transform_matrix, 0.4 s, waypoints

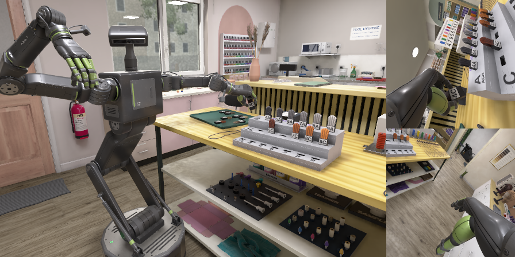R 289 -424 351, 0 0 -100, 100 0 0, 96, tips 15 -12 123, 21 106 124, 4 106 125, -13 107 122, -28 104 102. L 526 352 184, 15 66 -74, -89 -24 -40, 15, tips 16 -25 124, 15 -68 125, 6 -44 67, -9 -41 60, -21 -41 54. Base. Camera 1020 -844 421, -57 77 -28, 81 59 -2
right matrix: 0.000 1.000 -0.002 0.289 1.000 0.000 0.001 -0.424 0.001 -0.002 -1.000 0.351; gripper: 0.096; thumb: 0.015 -0.012 0.123; index: 0.021 0.106 0.124; middle: 0.004 0.106 0.125; ring: -0.013 0.107 0.122; little: -0.028 0.104 0.102
left matrix: 0.434 -0.888 0.155 0.526 -0.716 -0.235 0.658 0.352 -0.548 -0.396 -0.737 0.184; gripper: 0.015; thumb: 0.016 -0.025 0.124; index: 0.015 -0.068 0.125; middle: 0.006 -0.044 0.067; ring: -0.009 -0.041 0.060; little: -0.021 -0.041 0.054
base: 0.000 0.000 0.000

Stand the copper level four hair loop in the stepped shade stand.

right matrix: 0.000 1.000 -0.001 0.289 1.000 0.000 0.002 -0.423 0.002 -0.001 -1.000 0.351
left matrix: 0.199 -0.967 0.161 0.561 -0.678 -0.017 0.735 0.292 -0.708 -0.256 -0.659 0.174; gripper: 0.000; thumb: 0.016 -0.030 0.123; index: 0.016 -0.064 0.124; ring: -0.010 -0.040 0.061
